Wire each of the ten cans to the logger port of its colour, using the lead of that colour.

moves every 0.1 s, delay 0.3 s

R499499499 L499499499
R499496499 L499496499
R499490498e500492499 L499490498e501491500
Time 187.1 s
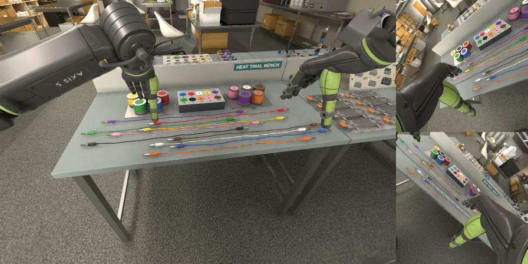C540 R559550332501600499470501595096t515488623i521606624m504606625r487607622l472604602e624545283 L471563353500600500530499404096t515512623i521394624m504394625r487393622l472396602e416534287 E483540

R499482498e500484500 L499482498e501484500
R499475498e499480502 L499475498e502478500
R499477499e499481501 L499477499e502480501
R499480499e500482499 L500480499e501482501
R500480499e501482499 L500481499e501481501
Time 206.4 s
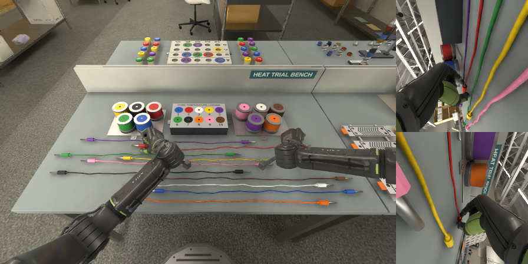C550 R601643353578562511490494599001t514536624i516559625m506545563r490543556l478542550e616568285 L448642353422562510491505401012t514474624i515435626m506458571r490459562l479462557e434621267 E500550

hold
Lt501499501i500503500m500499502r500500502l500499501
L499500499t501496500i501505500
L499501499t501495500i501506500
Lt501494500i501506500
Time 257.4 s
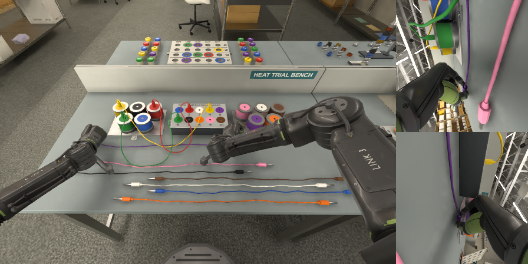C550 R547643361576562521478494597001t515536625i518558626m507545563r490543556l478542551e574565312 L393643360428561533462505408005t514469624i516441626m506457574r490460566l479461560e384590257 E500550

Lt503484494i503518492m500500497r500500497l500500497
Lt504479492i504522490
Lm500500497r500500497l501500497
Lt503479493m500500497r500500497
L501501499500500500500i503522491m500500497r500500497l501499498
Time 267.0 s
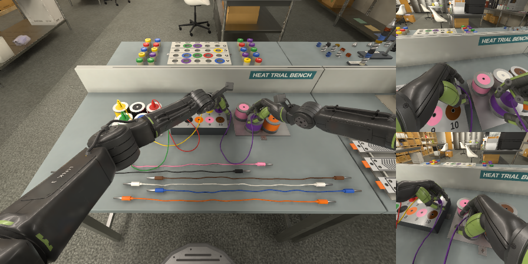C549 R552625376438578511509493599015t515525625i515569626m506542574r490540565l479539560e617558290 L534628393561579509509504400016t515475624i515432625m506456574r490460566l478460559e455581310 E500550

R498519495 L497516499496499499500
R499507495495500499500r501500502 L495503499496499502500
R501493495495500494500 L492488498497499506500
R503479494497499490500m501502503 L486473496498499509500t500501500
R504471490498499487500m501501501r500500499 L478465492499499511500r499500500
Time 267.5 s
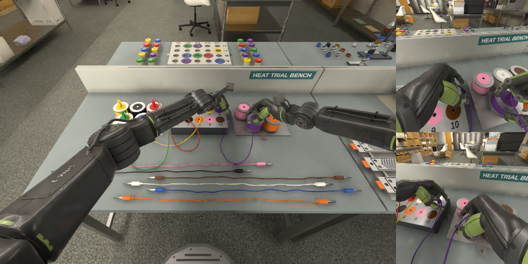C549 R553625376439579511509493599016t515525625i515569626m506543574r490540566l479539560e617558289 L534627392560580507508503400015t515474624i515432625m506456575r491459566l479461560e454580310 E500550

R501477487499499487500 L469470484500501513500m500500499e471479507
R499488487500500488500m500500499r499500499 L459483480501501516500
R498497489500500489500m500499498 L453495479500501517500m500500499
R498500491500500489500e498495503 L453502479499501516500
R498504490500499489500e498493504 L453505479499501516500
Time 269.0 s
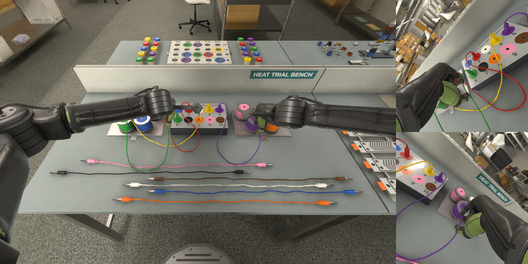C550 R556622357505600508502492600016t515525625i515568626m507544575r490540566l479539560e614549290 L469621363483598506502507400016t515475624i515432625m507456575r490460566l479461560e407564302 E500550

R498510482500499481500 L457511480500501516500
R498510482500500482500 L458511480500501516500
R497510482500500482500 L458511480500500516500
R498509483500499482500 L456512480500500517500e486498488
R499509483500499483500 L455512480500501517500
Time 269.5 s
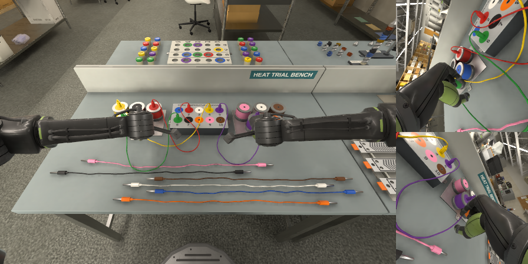C550 R557627348538592509497492600016t515525625i515568626m507544575r490540566l479539560e605551299 L444627353454588507498507400016t515475624i515432625m507456575r490460566l479461560e397563295 E500550

R499510483500500484500e472509515 L456511480500501516500
R499511482500500484500 L458512479500500515500
R499512482499500485500 L462512482500500511500
R500513482499500486500 L468510485500500508500
R501511485500500490500 L474509488500500506500
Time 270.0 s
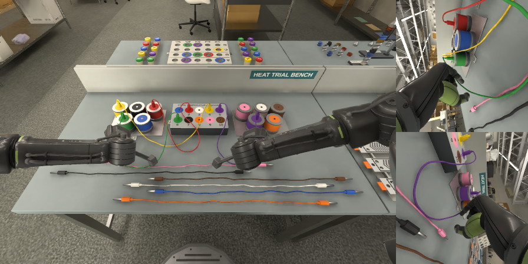C550 R557631340563577510494493600016t515525625i515568626m507544575r490540566l479539560e594554306 L422632343432573508495506400016t515475624i515432625m507456575r490460566l479461560e390563288 E500550

R501508489 L480507491500500504500
R501504494500500499500 L489504494
Le500499500
Lm499500499
hold
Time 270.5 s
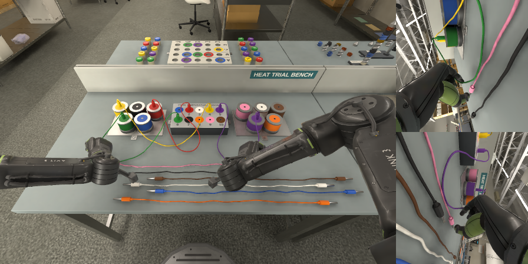C550 R558637331577563510492494600016t515525625i515568626m507544575r490540566l479539560e584562309 L404638335422562508494505400016t515475624i515432625m507456575r490460566l479461560e384565279 E500550

hold
R500499499
R501500499 L502499498
R502500499
R503500500 L502499499i499500501
Lm501501500
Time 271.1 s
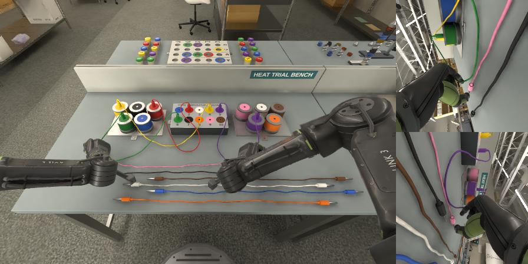C550 R557637331577563510492494600016t515525625i515568626m507544575r490540566l479539560e584562309 L404638335422562508494505400016t515475624i515432625m506456574r490460566l479461560e384564280 E500550

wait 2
Li500501499
R501502499t500506500i500494500m499500500 L500501499500501500500t500496500i501509499
R502508498 L501507499500503501500i501508499m499499500
R502512498500500499500t500506500i501493500 L500511498500504501500t500496500
R502511499t500505500i501493500 L501510498500504500500t500497500i500505500
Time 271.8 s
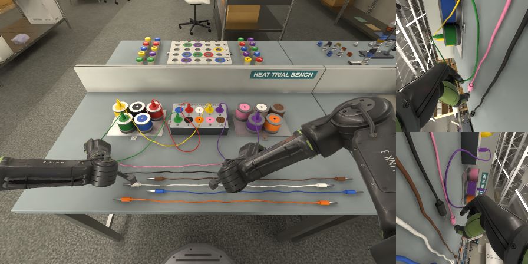C550 R558638332577563510492494600015t515525625i515568626m507544575r490540566l479539560e584563309 L405638335422562508494505400015t515475624i515432626m507457574r490460566l479461560e384565280 E500550

R501508499t500505500i501493500e496502501 L500507499t500497500i500504500
Rt500505500i501493500 L500503499t500497500i501505500
R501501499t501507498i501491497m500500499 Lt501496500i501506500
Rt503517495i503482494m500500497r500500497l500500498 Lt501496500
Rt504525491i505474489 Lt501497500i500504499l500500499
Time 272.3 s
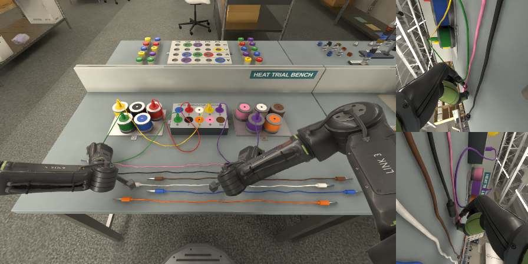C550 R558643332578562510492494600003t513533625i516559627m506544574r490540566l479539560e582566309 L404643335422561512489505401006t514469624i516441626m506456574r490460566l479461560e384567280 E500550

Rt504525491m500500497r500500497l501500497 Lt502488497i502513495m500501498r500500498l500499498
Rm500500497r500500497 Lt503480493i504521491m501500497r500500497l501500497
Rm500500497r500500497l501501498 Lt504477492i505524490r500500497l501500497
Rm500500497r500500497l500500498 Lm500500497r500500497l501500497
Li504523490m500500497r500500497
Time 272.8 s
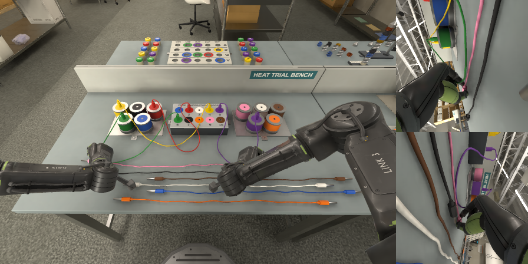C550 R558643332578562510492494600001t513534625i516557626m506544571r490540563l479539557e582566310 L404643335422561512489505401003t513468625i516443626m506456574r490460566l479461559e384567280 E500550

R501499499m500500497r500501497l500500498 L500499499500500500500m500500497r500500497l500500498
R501490502499500504500 L501491501500500498500
R500479506500500508500t504522492i504477491m500500497r500501498l500501498 L501480506500500495500t504477492m500500497r500499497l500500498
R500470514500500512500t503516495i503484494m500500497r500501498l500501498 L501470515500500491500t503480493i502521491m500500497l500499498e491479493
R500467521500500515500t503513496i502487495 L503467521500499488500t503486496i501515495m500500497r500499497l500499498
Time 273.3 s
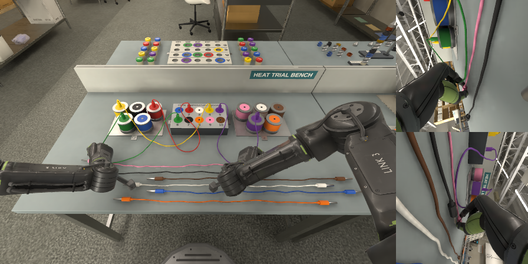C550 R558643332578562509492495600001t513534625i516557626m506544566r490540559l479540554e584564309 L404643336422561512489505401002t514467624i517444626m506456569r490460560l479461555e384566279 E500550

R500468526500501518500m500501498r500501499l500501499 L507469524500499487500t503489497i500512496m500500497l500499498
R500472526500501519500r500502499l500501499 L512473523500500488500m500500497r500499498
R500475523500501517500e523481486 L521477520500500487500t503488497i501513495m500499498l500499499e499494501
R500479519501500515500e519485487 L530480517500499486500r500498499e507492512
R500483514501500513500 L539484513500499485500
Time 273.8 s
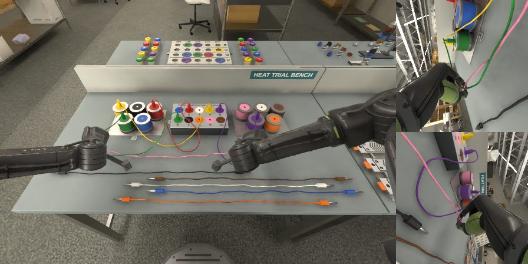C550 R557628342559581508495493600002t513534625i516557626m506545563r490541556l478541551e599551304 L407629346435575511491507401003t513467625i517444626m507456564r490459557l478460552e380557277 E500550

R501486510500500512500 L547485511500499484500
R501487509500500511500 L550487508500499483500
R501488509501501510500 L550488508500499483500e515499519
R500488509501501511500 L550488508500499483500e517497520
R500488509500500511500 L550488508500499484500
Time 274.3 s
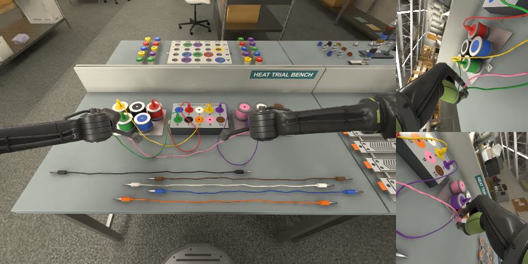C550 R556619351536593508497493600002t513533625i516557626m506545562r490543556l478542551e607546297 L427620354459590510495509401004t513468625i516445626m507455563r490457556l478459551e385554284 E500550

R501487510500500511500 L550489507499499484500
R500488510500500512500 L550490507499500483500
R500488510501501512500 L549488507500499483500
R500488510501501512500t501514496 L549489507500499483500e520503516
R500489510500500511500 L549489508500499483500
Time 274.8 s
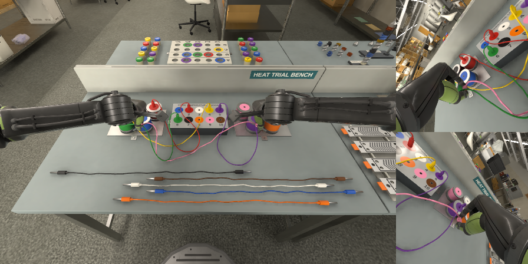C550 R555613357516598508500492600002t513533625i516557626m506545562r490543556l478542551e613545292 L456615358488599508499508400004t513468625i516445626m507455563r490457556l478459551e395555294 E500550

R500490511500500511500 L549489507500499484500
R500490511500500511500 L549490508500499484500
R501491512500501512500 L548491510500499483500
R500491517501501514500e501500498 L541492511500499484500e521508510
R500490522501500516500 L532494510500500486500
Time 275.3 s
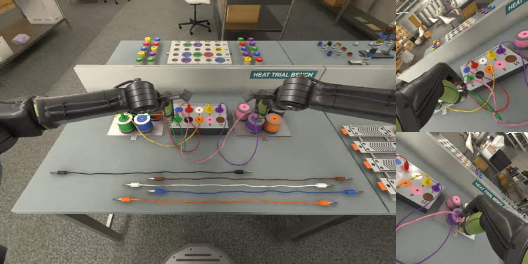C550 R554608363495600508503493600002t512534625i516557626m506545562r490543556l478542551e616545288 L484610363519598508504507400004t513468625i516445626m507455563r490457556l478459551e407559303 E500550

R501491526500500517500 L524495511501500488500i502512496l500499500
R501493530500501518500 L520497512501499489500
R500496534501501518500 L518499514500499489500
R501500537501501518500t504515496i503486496 L517501515500499488500
R502508536501501517500t504517495i503484495 L514508515500499489500
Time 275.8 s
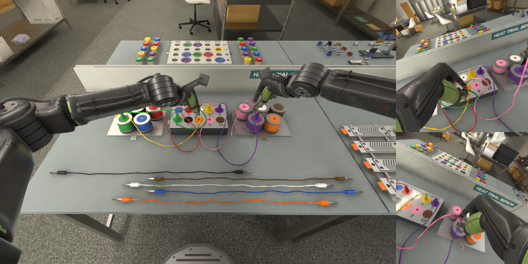C550 R553604375467594507505494600002t511534625i516557626m506545562r490543556l478542551e616547289 L504606370544590508507506400004t513468625i516445626m507455563r490457556l478458551e416564307 E500550

R501515531501501515500t505519494i503481493 L512515514500500491500
R501520520500501509500t504521493i502479491 L507519511501500494500
R500521509500501504500t505523492i502477490 L502520506501500497500t503485496i502515495e507511499
R499513502t506521492i499480491 L500513502t504483495i503517494
Rt510513496i496487495 Lt503487497i502513496
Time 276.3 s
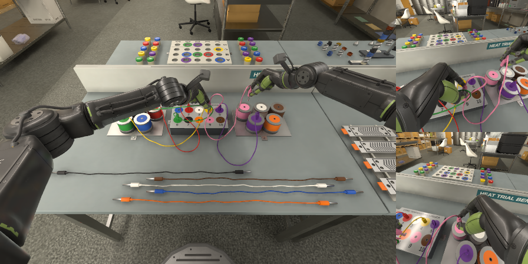C550 R552606393442581508508496600001t511534625i518557627m506545562r490543556l478542551e609556295 L512610377558581508509503400003t513468625i516444626m507455563r490457556l478458551e421570307 E500550

Rt512510498i496489496
R499499498t513509498i495488495 Li502514495
Lt503486496
Rt506513496i501487495
L499499499
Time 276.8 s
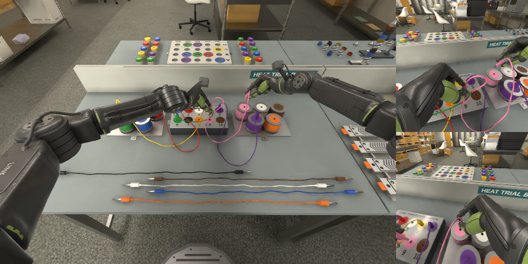C550 R552612395439578509509496600001t511535624i518557627m506545562r490543556l478542551e606562296 L513616380561579509509504400003t512467625i516444627m507455563r490457556l478458551e423573307 E500550

R498498498t499515496i502488496
L498499499
hold
R499498499
Rt500513496i503486496
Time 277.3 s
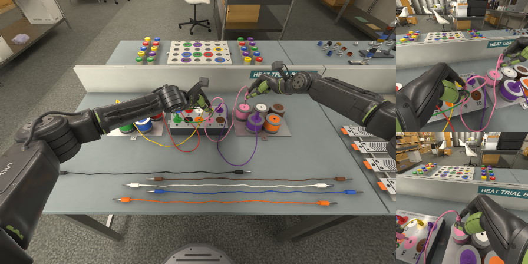C550 R552613395439579509509496600002t517534625i516557626m506545562r490543556l478542551e606562296 L513616380560579509509504400003t512467625i516444627m507455563r490457556l478458551e423573307 E500550

R499499499 L500499499498499499500
R500502498499500500500 L500501499496499498500
R501505498498500500500 L500503500495500498500
R501506498 L500506499
R499505499 L499506499
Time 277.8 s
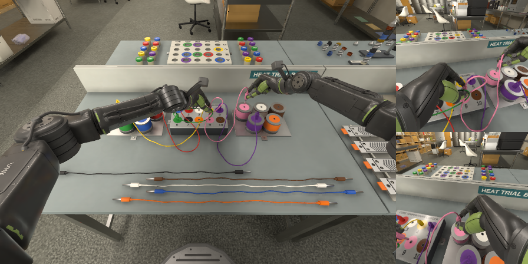C550 R552613395439579508509496600002t514534625i517557627m506545562r490543556l478542551e606562296 L513616380561579507510502400003t512467625i516444627m507455563r490457556l478458551e423573307 E500550

R499504499 L499505498
R499503498 L499504499
R499503498 L499505499
R499503499 L499504499
hold
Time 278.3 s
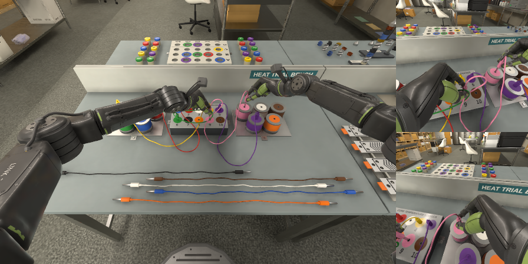C550 R553616395439579507509498600002t513534625i518557627m506545562r490543556l478542551e605564296 L513619380562578504509498400003t512467625i516444627m507455563r490457556l478458551e424574306 E500550

hold
hold
R499503498t502515495i501484494 L500503498t503485496i502516495
R499507498t502517494i501483493 L500507498t504483495i503518494
R499510499i502483493 L499510499i503518493
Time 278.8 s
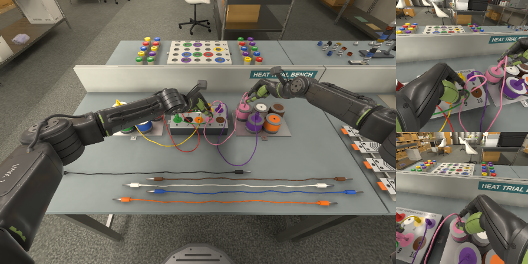C550 R553618395439579507509498600002t514534625i518557627m506545562r490543556l478542551e605565297 L513621380562578504509498400003t512467625i516444627m507455563r490457556l478458551e424575306 E500550

R499510499t503518494 L499511499t504480494i503520493
R499509498t503521493i503480492e496503503 L499510499t503477492i502522490
Rt503523492i502477490 Lt504474491i505525489
Rt503525490i501474488 Lt504471489i505528487
R499502499t504528488i501471486 Lt505468487i506530485
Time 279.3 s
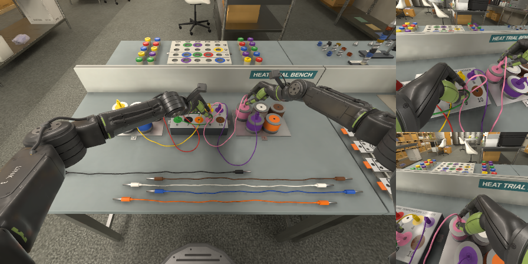C550 R553622396438578507509498600001t514534625i519557627m506545562r490543556l478542551e604567297 L513624380563578505509499400003t513468625i516445626m507455563r490457556l478458551e425577306 E500550

Rt506530487i505469485 Lt505466485i506533483
Rt505524491i504475489 Li506532483
R499501498t501508498i501491497 L500502499t504475491i504522490m500501502r500501502l500501501
R498499497t500499500i501501500 L500499499t502493497i500503497m500502507r500501504l501502505
R498496498t500497500i501503500 L499498498t502506499i499488499m500500508r500502508l501502505
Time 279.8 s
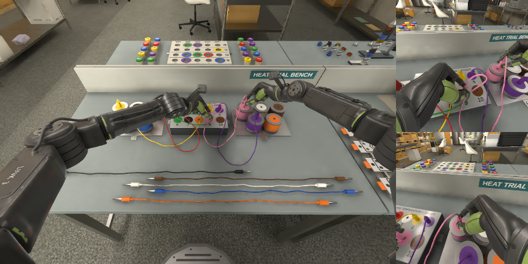C550 R553621396438578508509498600001t513535625i516557626m506545562r490543556l478542551e604567298 L513625380563578505509498400002t513467625i517445626m507455563r490457556l478458551e425577307 E500550

R498494498t500495500i500504500 L499497498t502508500i499487499r500501505
R495490498t502488499i499512498m500499505r500500503l501498504 L498494499t502509500i499487499m500499503l500500502
R490487498t502492500i499510499m500499504r500499504l500499503 L497492498t501507500i499494500m500500502r500500502l500500502
R484489496t502497500i499506499m500499507r500498507l501498506 L495491498i500499500e496491502
R480493494i499500500m500500506r500499504l500500503 L494490498m500501501r500500502l500500502e495490502
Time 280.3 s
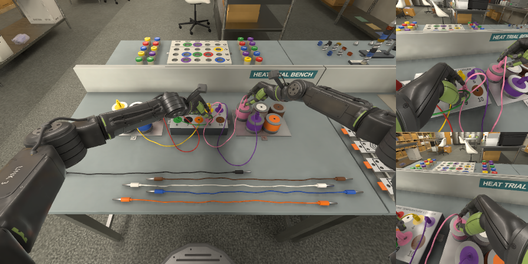C550 R552621395439579507509498600006t512531625i517560627m506545562r490543556l478542551e604565297 L512624380562578504510498400011t514471624i515436625m507455571r490459563l478460556e425577306 E500550

R480497492m500500503r499501503l500500503 L492489499t500498500e494493500
R484499492500499500500m500500502r500500502l500500502 L492488498i500501500m500501501r500501501
R491505494m500500502r500500502l501499503 L492487498t500497500l501501501
R496511497m500500503l501500501 L492488498
R499515498m500500503r500499501l501500501 L493488499
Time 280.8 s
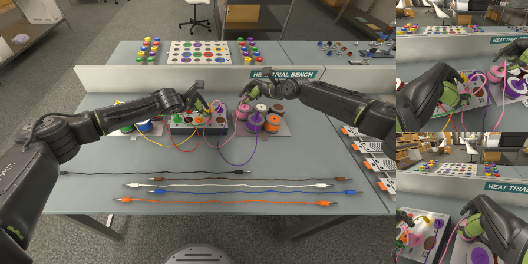C550 R544617393439579507509498600016t515525625i515569625m506544571r490542563l478540557e604561298 L510620380562578505510498400019t515477624i515431625m507456573r490459565l478460559e421573306 E500550

R500518498m500501504r500499501 L493490499
R500521496m500501504 L494492499
R499524495r500499502 L495494500
R499525495498500500500m500502504 L497496501
R499520495 L498497501
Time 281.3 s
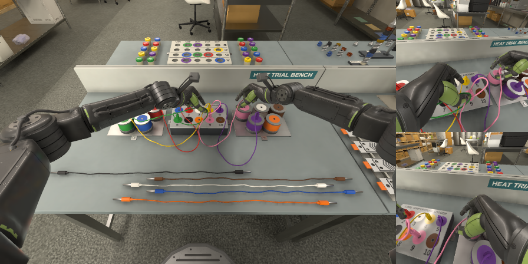C550 R543622393439579508509497600015t515525625i515569625m506543573r490541565l479539559e603564299 L507614380562578505510498400016t515475624i515431625m507457574r490460566l479461560e418571306 E500550

R499520495
R499520495
Rr499500503
hold
hold
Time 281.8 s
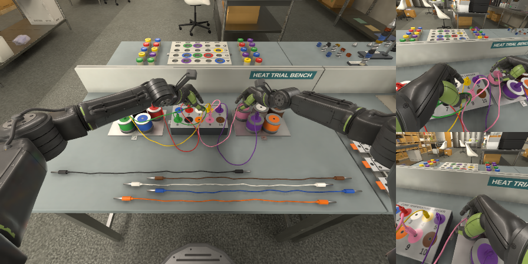C550 R543625394440579510509495599015t515525625i515569625m506543574r490540565l479539560e602566301 L505612380562578505510498400016t515475624i515431625m507457574r490460566l479461560e417570307 E500550

Rm499503503r500501503
L501501502
Rr500502504 L502502504
hold
hold
hold
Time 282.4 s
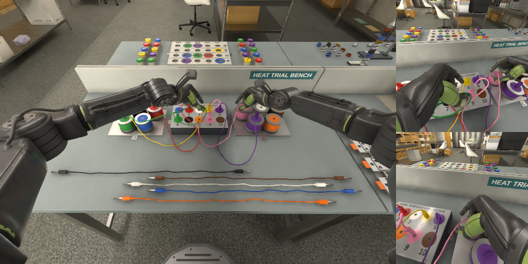C550 R543625394441580510510494599016t515525625i515569625m506543574r490539565l479539560e602565301 L505612381562578505510498400016t515475624i515431625m507457574r490460566l479461560e417570307 E500550

R500510495496499502500m501502503e501503499 L500500502500500505500
R501500495 L500499502499500510500
R504489496498500502500r501501503 L501498501499500514500
R506477496500500502500 L500497499500500516500
R507472493501500501500 L500494496501500516500
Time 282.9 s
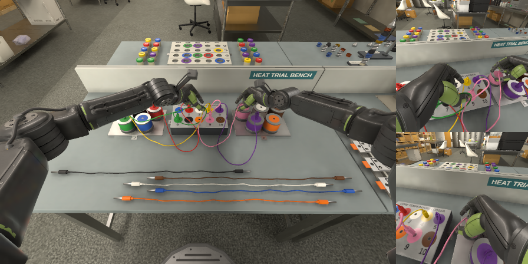C550 R544625393441580509509495599016t515525625i515569625m506544575r490541567l479539560e603563300 L505612381558581505510499400016t515475624i515431625m507457574r490460566l479461560e419568308 E500550

R504473490502500500500m500500499r500500499 L499493495501500516500
R502480487m500499499r500500498 L499493496500500516500e518481508
R501486486m500499499 L499495498500500517500
R501491485m500499499r500499498 L499494499500500516500
R501494483 L499495498500500514500
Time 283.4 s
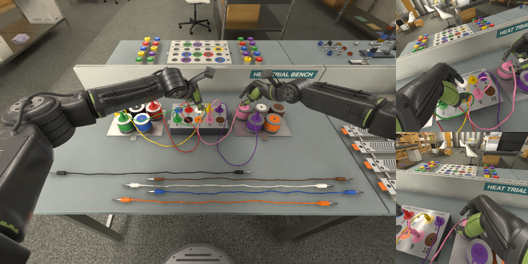C550 R546614390441580511509494599016t515525625i515568625m506545576r491541569l479539560e609556295 L504611379533594504509501400016t515475624i515431625m507457574r490460566l479461560e426559311 E500550

R500495485m500499499e507494494 L499495498500500512500
R499496489 L499496498500500509500
R498498493r499500500 L499497499500500505500
hold
L499499499
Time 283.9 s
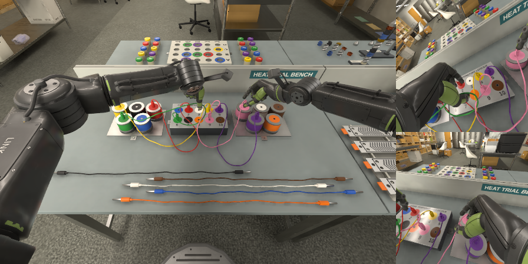C550 R547611383441580510510494599016t515525625i515568625m507544575r491540566l479539560e613553291 L503609379509600504509503400016t515475624i515431625m507457574r490460566l479461560e434554313 E500550

hold
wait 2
L499499498
L498498496
hold
hold
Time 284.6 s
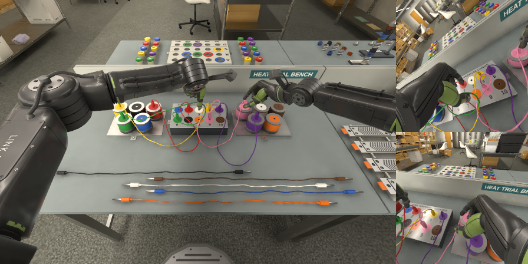C550 R547610381441580510509494599015t515525625i515568625m507544575r490540566l479539560e614553290 L503609379504600504508504400016t515475624i515431625m507457574r490460566l479461560e436553313 E500550

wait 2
L499497497t500509500i500491500
L499495494
L498492491
R499498498 L499490489i500498500
L501488489
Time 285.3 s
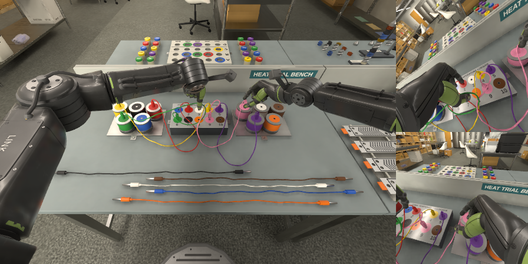C550 R547610381441580510509494599015t515525625i515568625m507544575r490540566l479539560e614553290 L502608378504600504508504400019t515477624i515429625m507457574r490460566l479461560e435553313 E500550

L502487489
L502487492
L502489496
L501493498
hold
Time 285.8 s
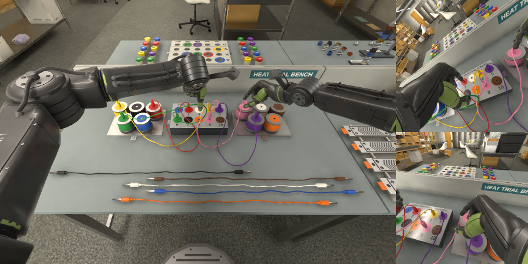C550 R547610381441580510509494599015t515525625i515568625m507544575r490540566l479539560e614553290 L503603373504600504508504400029t515484624i515423625m507457574r490460566l479461560e433550313 E500550

hold
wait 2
L499501499494500500500t500510500i500490500e506497502
L499502499487499500500
L500503499483500500500
L499505498482500500500
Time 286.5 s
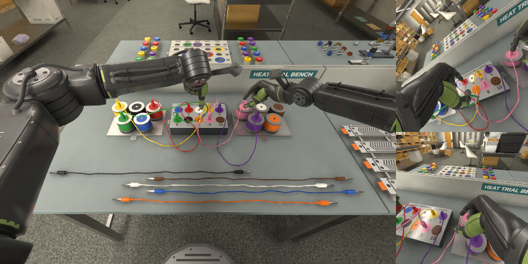C550 R547610381441580510509494599015t515525625i515568625m507544575r490540566l479539560e614553290 L504600372504600504508504400029t515484624i515423625m507457574r490460566l479461560e433549313 E500550

L499504497481500500500
L499504497481500500500
L499503497483500500500
L499503497485500500500
L498503497488500500500
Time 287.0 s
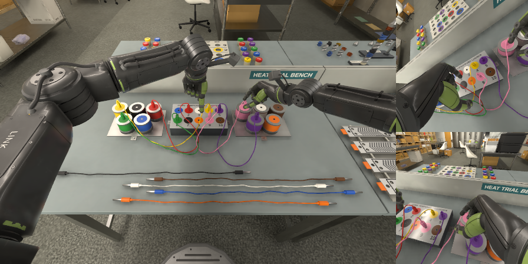C550 R547611381441580510509494599015t515525625i515568625m507544575r490540566l479539560e614553290 L504604371504596474509473404044t515494624i515413625m507457574r490460566l479461560e441550314 E500550

L498502497492500500500
hold
L499499498499500500500
hold
hold
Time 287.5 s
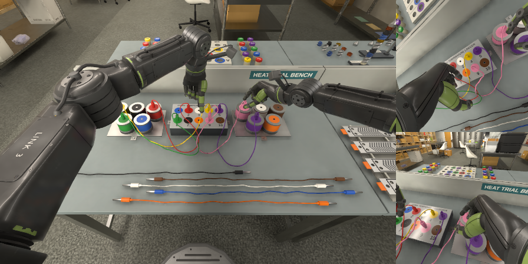C550 R547611381441580510509494599015t515525625i515568625m507544575r490540566l479539560e614553290 L504605369504586450509450414044t515494624i515413625m507457574r490460566l479461560e452551314 E500550

hold
L500499499501500499500t500498500i500502500
L502501500504499496500t500487500i500513500
L504504501507498493500
L507506501509497490500t500489500i500512500
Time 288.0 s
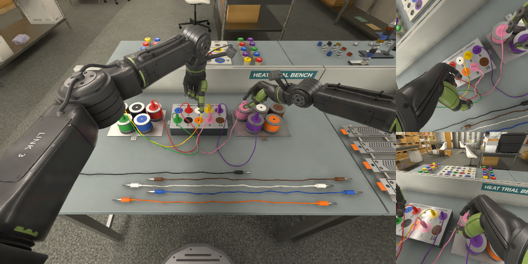C550 R547611381441580510509494599015t515525625i515568625m507544575r490540566l479539560e614553290 L504605369504586449509449415044t515494624i515413625m507457574r490460566l479461560e453551314 E500550

L510508502511496488500t500491500i500505500
L511509502512496486500t500493500i500505500e477512499
L511509502512496486500t500498500i500504500
L510509502512496486500t500502500i500501500
L511508502513496486500t501493499i501508499l500500499
